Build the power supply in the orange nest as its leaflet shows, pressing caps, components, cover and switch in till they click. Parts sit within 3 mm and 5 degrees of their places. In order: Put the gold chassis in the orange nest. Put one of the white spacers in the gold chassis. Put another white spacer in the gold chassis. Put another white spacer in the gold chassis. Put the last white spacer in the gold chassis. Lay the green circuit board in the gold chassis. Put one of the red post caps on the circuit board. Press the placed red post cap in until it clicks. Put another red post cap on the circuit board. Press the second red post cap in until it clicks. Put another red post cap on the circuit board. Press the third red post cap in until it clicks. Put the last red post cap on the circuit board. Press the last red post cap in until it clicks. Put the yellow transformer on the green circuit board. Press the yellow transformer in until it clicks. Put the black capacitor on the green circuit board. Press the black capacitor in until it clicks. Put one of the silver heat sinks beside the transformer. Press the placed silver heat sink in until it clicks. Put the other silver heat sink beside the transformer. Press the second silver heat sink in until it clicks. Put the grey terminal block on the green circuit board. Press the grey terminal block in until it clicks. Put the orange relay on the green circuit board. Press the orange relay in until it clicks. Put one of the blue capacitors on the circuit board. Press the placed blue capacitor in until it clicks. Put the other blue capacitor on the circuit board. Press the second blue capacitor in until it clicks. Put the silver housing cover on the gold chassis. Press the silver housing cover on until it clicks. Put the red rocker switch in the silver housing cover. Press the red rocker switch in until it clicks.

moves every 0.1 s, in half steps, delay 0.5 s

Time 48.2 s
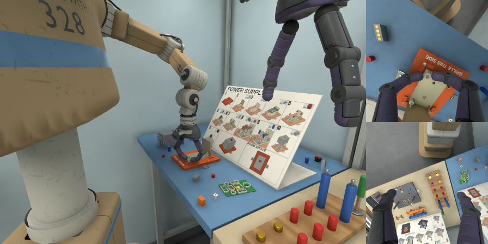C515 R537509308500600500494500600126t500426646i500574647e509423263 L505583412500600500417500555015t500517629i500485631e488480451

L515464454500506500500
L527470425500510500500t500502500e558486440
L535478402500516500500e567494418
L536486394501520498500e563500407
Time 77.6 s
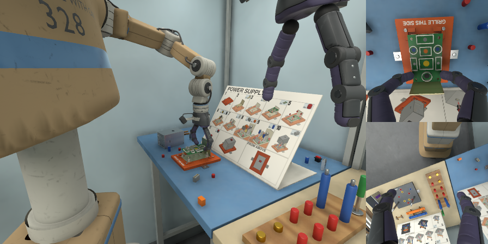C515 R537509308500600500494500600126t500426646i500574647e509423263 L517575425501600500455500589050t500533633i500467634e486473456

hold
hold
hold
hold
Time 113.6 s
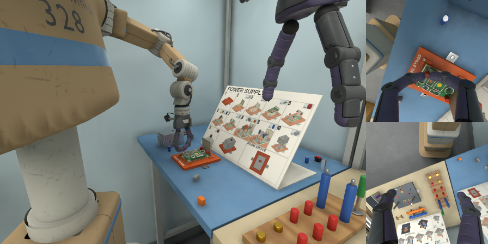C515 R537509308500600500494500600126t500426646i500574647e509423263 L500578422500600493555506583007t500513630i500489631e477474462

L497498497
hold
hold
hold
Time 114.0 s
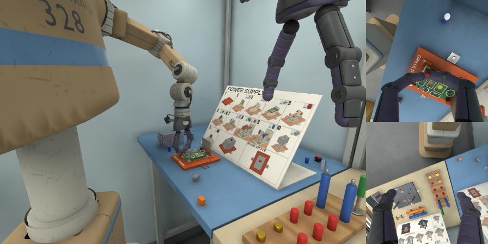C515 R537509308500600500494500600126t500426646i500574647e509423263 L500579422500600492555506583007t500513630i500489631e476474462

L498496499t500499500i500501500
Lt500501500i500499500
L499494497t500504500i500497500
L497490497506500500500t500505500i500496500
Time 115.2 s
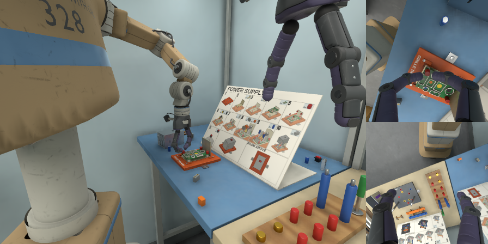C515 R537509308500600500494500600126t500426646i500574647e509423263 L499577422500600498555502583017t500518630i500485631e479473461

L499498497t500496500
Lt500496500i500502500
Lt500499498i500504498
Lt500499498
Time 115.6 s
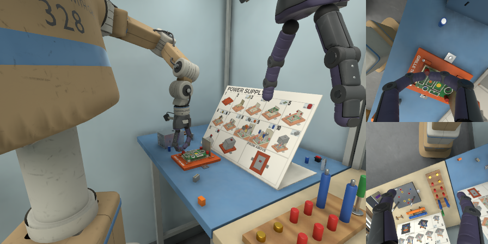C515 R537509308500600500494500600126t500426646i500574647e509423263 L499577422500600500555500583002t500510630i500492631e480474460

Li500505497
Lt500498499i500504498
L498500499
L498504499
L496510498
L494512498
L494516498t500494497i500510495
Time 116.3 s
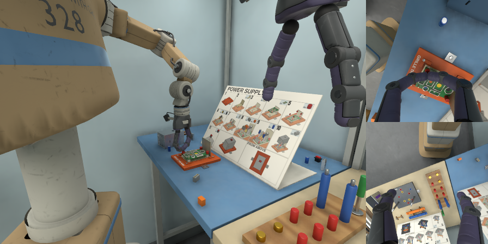C515 R537509308500600500494500600126t500426646i500574647e509423263 L499577422500600500555500583000t500508630i500495630e480474460

L496520500t500484490i500523483
L494522500t500476482i500533469
L494522500t500476481i500534467
L494522500t500476482i500534468
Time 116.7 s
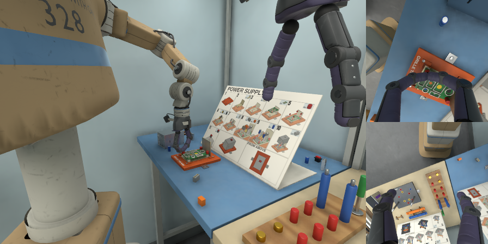C515 R537509308500600500494500600126t500426646i500574647e509423263 L499578422500600500555500583000t500508629i500496629e480474460

hold
Li500534469
hold
hold
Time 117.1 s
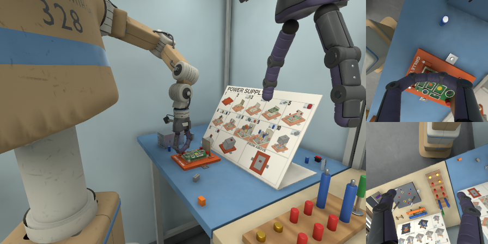C515 R537509308500600500494500600126t500426646i500574647e509423263 L499579423501600500555499583000t500507626i500496627e479475460

hold
L492524499
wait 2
L496502498t500479485i500531473
L497482497t500489495i500518489
L498466488500498500500t500507501i500494500
L496452472500494500500t500513502i500485502
L500444439502488501500e547478470
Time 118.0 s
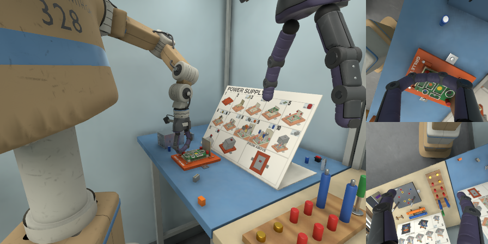C515 R537509308500600500494500600126t500426646i500574647e509423263 L499579422501600500555500583000t500507626i500496627e479475460

L503438410502482501500e572476448
L503444406501480503500e573478440
L498454412499482502500
L492470436500488500500
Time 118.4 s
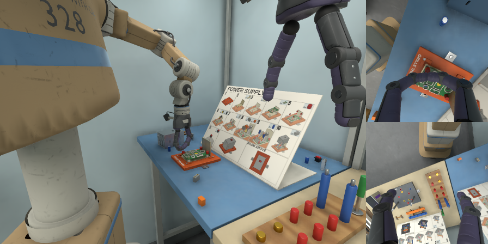C515 R537509309500600500494500600126t500426646i500574647e509423263 L499573420500600500554500584002t500511628i500493628e480473460

L488482460500494500500e530488465
L493490482e515490480
L497496492e506496492
hold
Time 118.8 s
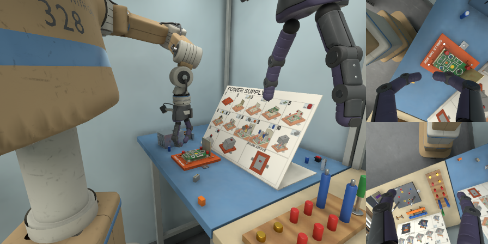C515 R537509308500600500494500600126t500426646i500574647e509423263 L500562402500600500543500591021t500519630i500482630e494468448

hold
hold
B500506498
B500516493
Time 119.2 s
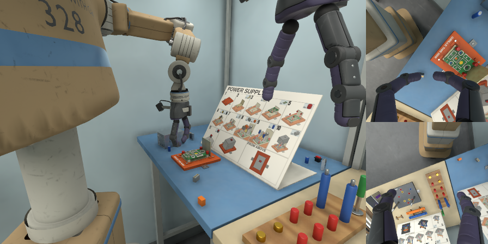C515 R537509308500600500494500600126t500426646i500574647e509423263 L498560397500600500540500592021t500519630i500481631e498467443

B499528488
B499538484
B500547480
B500555477
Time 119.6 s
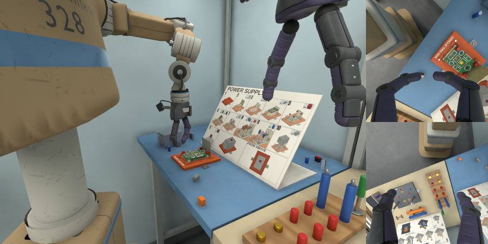C515 R537509308500600500494500600126t500426646i500574647e509423264 L499560397500600500540500592021t500519630i500481631e498467444

B500558475
B500561474
B500564473
B499561474
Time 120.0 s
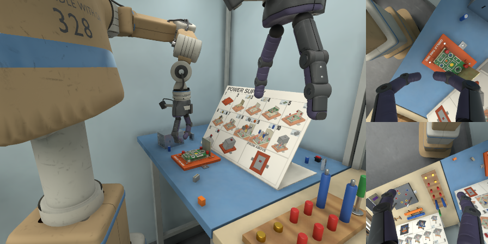C515 R535509317500600500498500600126t500426646i500574647e506423272 L500560408500600500544500590021t500519630i500481631e500467453

B499556476
B499550479
B500542483
B500531487
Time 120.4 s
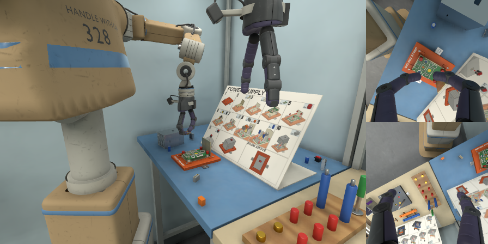C515 R533509337500600500507500600126t500426646i500574647e499423296 L505560430500600500551500586021t500519630i500481631e510467477

B500519492
B500509496
hold
hold
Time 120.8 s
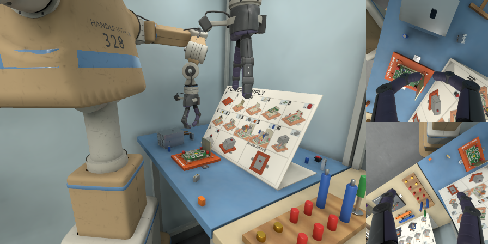C515 R532509354500600500513500599126t500426646i500574647e496423314 L510561448500600500556500583021t500519630i500481631e518467493

hold
hold
hold
hold
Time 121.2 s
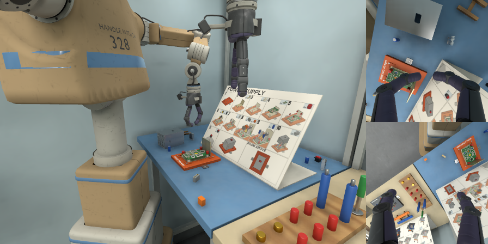C515 R532509356500600500514500599126t500426646i500574647e495423318 L512560452500600500558500582021t500519630i500481631e521467497

hold
L499480497500498500500
L502458501500496500500e501458503
Re501500503 L511430505500492500500e498430506
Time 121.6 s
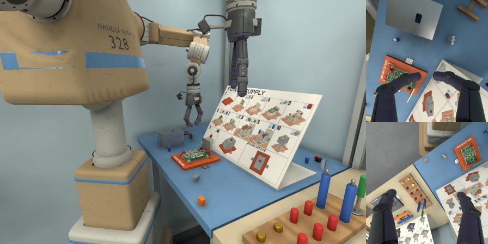C515 R532509357500600500514500599126t500426646i500574647e495423318 L512560452500600500558500582021t500519630i500481631e520467497

L525408508500486500500e487418514
L538402512502484501500e480410522
L552400515500482500500e472412521
L564408518500480500500e470420514
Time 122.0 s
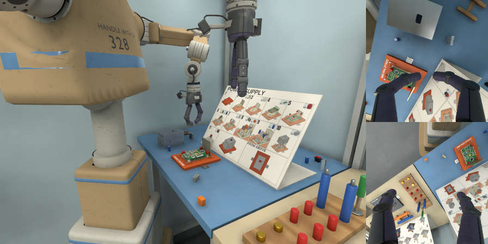C515 R532509357500600500514500599126t500426646i500574647e495423318 L512557452500600500557500582021t500519630i500481631e521463498

L573416522502478501500e475438509
L579424524502478501500e484454497
L583432524500478500500e488456486
L591444527501478498500e497464475
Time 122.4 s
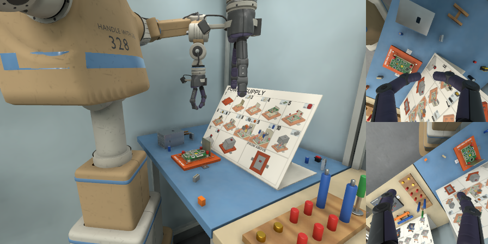C515 R532509357500600500514500599126t500426646i500574647e495422318 L520537454500600500547500588021t500519630i500481631e516445502

L595452531503478499500e508478466
L595464538503480499500e519494460
L595478542501482498500e526502453
L589498551501484498500
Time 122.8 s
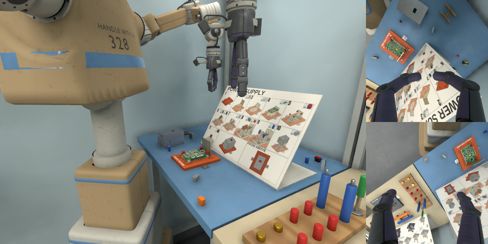C515 R532509357500600500514500599126t500426646i500574647e495422318 L537521459499600499532501595021t500519630i500481631e512433503

L576518556503486497500
L551544560503490497500
L524564562502494496500
L498582562501496498500
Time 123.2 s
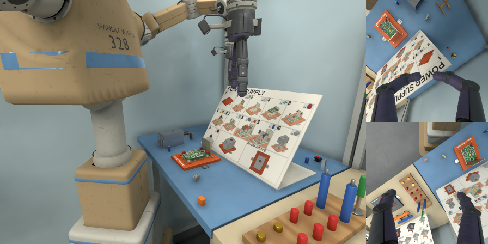C515 R532509357500600500514500599126t500426646i500574647e495422318 L558514467499600499518501598021t500519630i500481631e514430496

L479588556e498562547
L464594550e490564554
L459592541e487568551
L458590532
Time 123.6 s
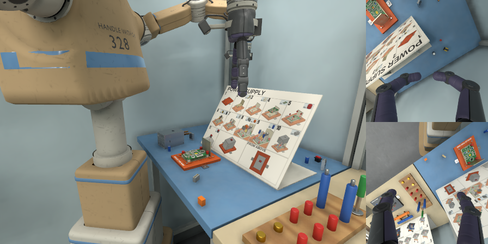C515 R532509357500600500514500599126t500426646i500574647e495422318 L570520478499600500510500599021t500519630i500481631e518435491

L460588529e487562531
L465582522e489556521
L471574516
L476568511
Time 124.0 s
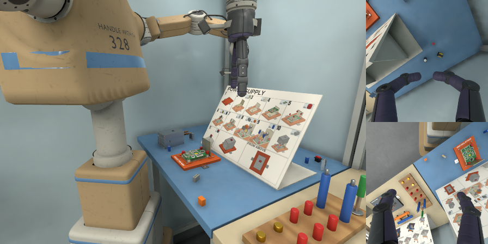C515 R532509357500600500514500599126t500426646i500574647e495422318 L566542491500600500509500600021t500519630i500481631e517450503

L482562507
L488560504
L490556502
L494544500
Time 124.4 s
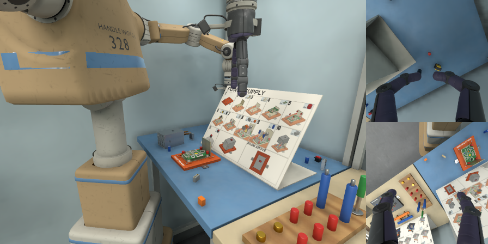C515 R532509357500600500514500599126t500426646i500574647e495422318 L559560496500600500509500600021t500519630i500481631e514461509

L496530498
L496514498
hold
hold
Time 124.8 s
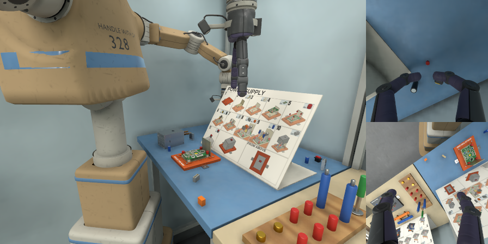C515 R532509357500600500514500599126t500426646i500574647e495422318 L557574498500600500509500600021t500519630i500481631e514470508

hold
hold
hold
hold
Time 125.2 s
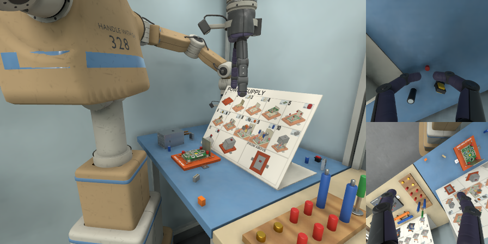C515 R532509357500600500514500599126t500426646i500574647e495422318 L556578498500600500509500600021t500519630i500481631e514473507

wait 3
L497502497
L497510497
L496518498
L496524498
L496524498
L496520498t500494500i500505500
L496512498
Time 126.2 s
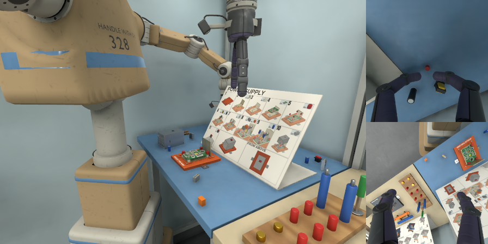C515 R532509357500600500514500599126t500426646i500574647e495422318 L556579498500600500509500600021t500519630i500481631e515474506

L496506498i500505500
Lt500497500i500505500
L496498498t500498500i500505500
Lt500497500i500505500
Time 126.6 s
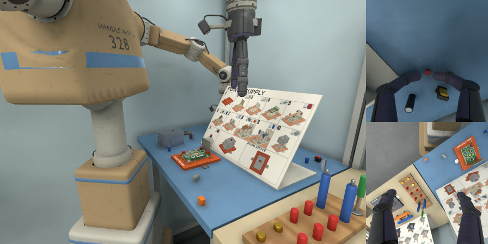C515 R532509357500600500514500599126t500426646i500574647e495422318 L556585498500600500509500600021t500519630i500481631e515478504

Lt500501499i500502499
Lt500499498i500504497
Lt500497497i500507495
L498498499
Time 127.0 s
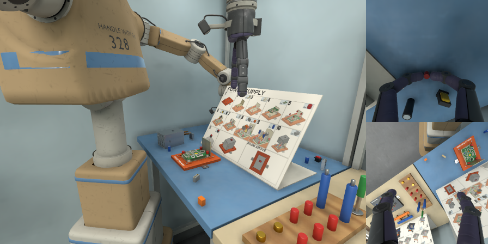C515 R532509357500600500514500599126t500426646i500574647e495422318 L556587498500600500509500600009t500513630i500487631e515479503

L498500499t500495498i500507497
hold
hold
hold
L496490498
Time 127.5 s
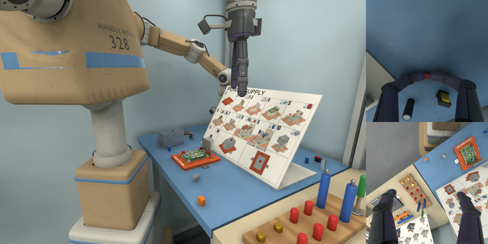C515 R532509357500600500514500599126t500426646i500574647e495422318 L556587498500600500509500600007t500513629i500489630e515479503

L497482497
L497468497
L500454496
L505434493
L516416487500502500500
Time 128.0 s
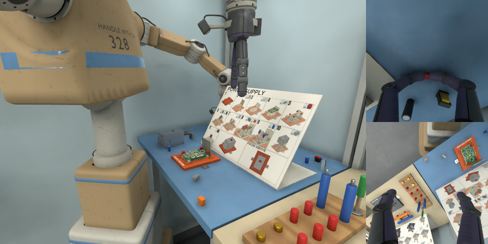C515 R532509357500600500514500599126t500426646i500574647e495422318 L556587498500600500509500600007t500513629i500489630e515479503

L527402481500506500500
L534398475502512501500e520442474
L539394469502520501500e523440460
L542394468501526503500e530444450
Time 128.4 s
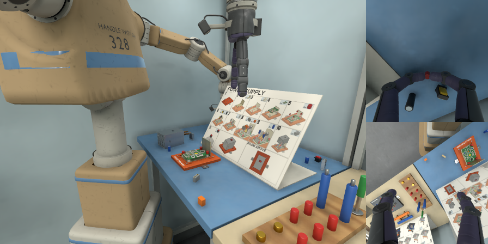C515 R532509357500600500514500599126t500426646i500574647e495422318 L557580498500600500509500600007t500513629i500489630e515473507

L541394463499530502500
L541392459500532500500
L534394456500534500500
L523392451502534501500
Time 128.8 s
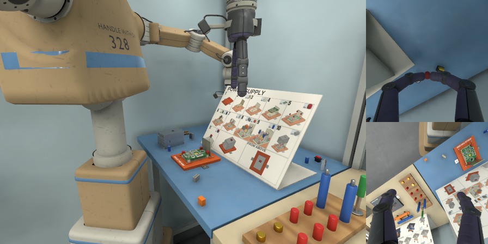C515 R532509357500600500514500599126t500426646i500574647e495423318 L563560494501600500516500599007t500513629i500489630e517460504

L501400446502534501500
L478410443500536500500
L451432440500536500500
L429454437502536501500e473448517
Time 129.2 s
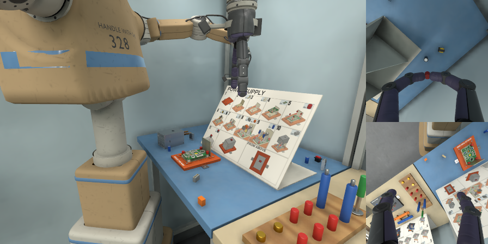C515 R532509357500600500514500599126t500426646i500574647e495422318 L573538486500600500537500593007t500513629i500489630e521449493

L411480434501538503500e470458524
L400500434499540502500e479478524
L399514431499540502500
L402524433498538504500
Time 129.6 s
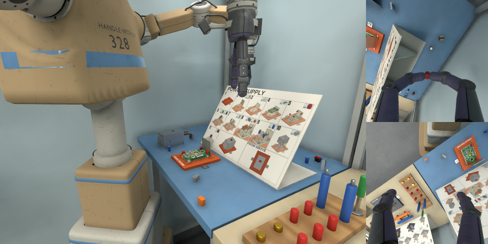C515 R532509357500600500514500599126t500426646i500574647e495422318 L573518475501600500560499580007t500513629i500489630e519437490

L405536432498538504500
L410542430499538502500
L412548426497540501500
L414552425497538503500e528520449
